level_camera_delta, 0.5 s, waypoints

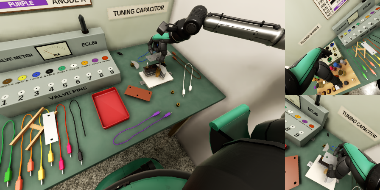R 77 338 448, -12 99 -7, -51 0 86, 19, tips 17 22 107, 17 70 107, 6 44 66, -10 42 59, -22 41 53. L -454 189 -25, 0 100 0, 46 0 -89, 96, tips 15 12 123, 21 -106 124, 4 -106 125, -13 -107 122, -28 -104 102. Base. Head -28 47. Camera 1260, 6 81 58, 100 -7 0

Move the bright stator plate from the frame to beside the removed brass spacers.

R557515419500429500485t500503499i501497499m500500501r500500500l500500500 L500500500 B500500500
